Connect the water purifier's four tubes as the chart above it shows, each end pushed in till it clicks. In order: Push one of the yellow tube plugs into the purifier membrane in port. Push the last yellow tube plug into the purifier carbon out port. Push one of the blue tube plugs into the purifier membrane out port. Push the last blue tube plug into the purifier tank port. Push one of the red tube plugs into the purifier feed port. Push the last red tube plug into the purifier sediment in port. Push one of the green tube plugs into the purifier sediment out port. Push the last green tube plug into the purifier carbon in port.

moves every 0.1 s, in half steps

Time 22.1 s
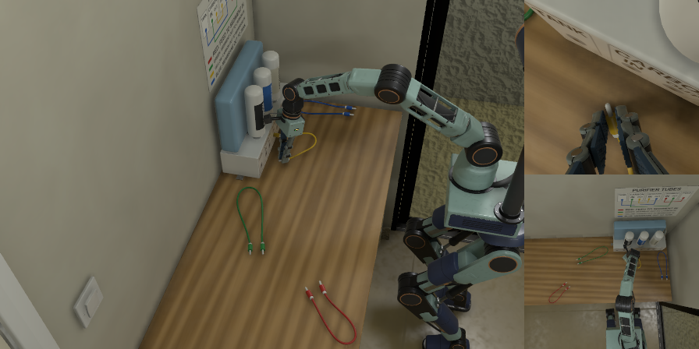C546 R500862625483598492456500590013e582760590

R500502500500500500517
R501496502
R503478501
R505456503
R508446504495500506500e523472499
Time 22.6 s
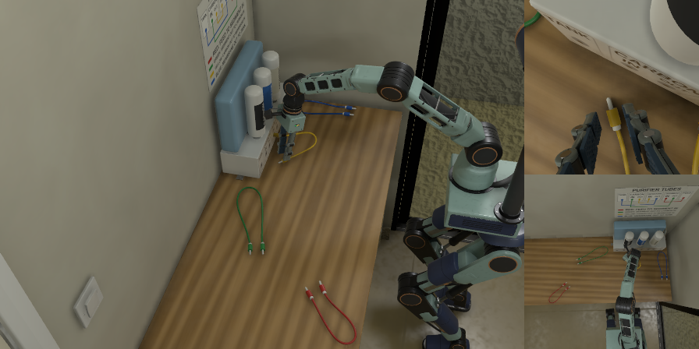C546 R501856626482598492456500590030e583758590

R510450505493500511500
R510472505493502513500
R508496504495502512500
hold
hold
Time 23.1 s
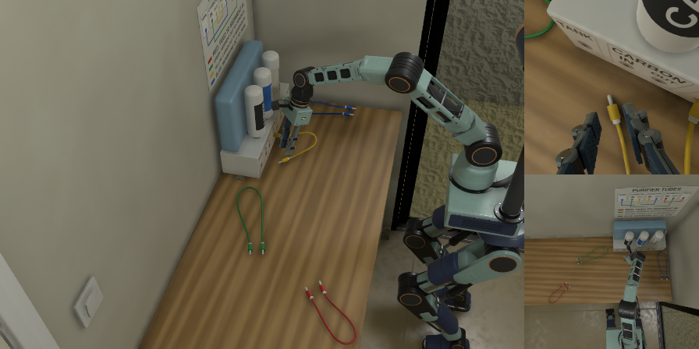C546 R503852627474596488456500590030e589752591

R500500500
hold
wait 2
R500524500499498498500
R500546500501496496500
R498556501502496493500
